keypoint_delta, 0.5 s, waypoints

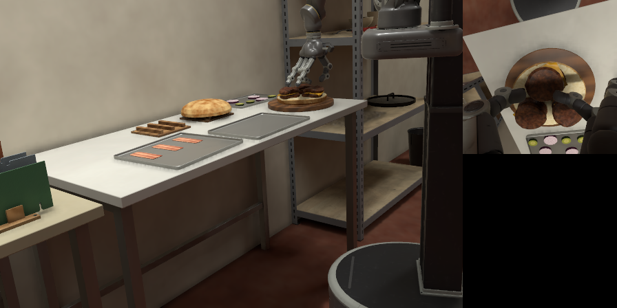R 328 301 2036, 0 100 -1, -83 0 -57, 47, tips 0 -36 158, 30 125 157, 0 34 160, -30 124 158. Base. Camera 1252, -2 28 96, 100 8 0

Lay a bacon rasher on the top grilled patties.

R501441500495500497503500502t500500500i500500500m500500500r500500500 B500500500
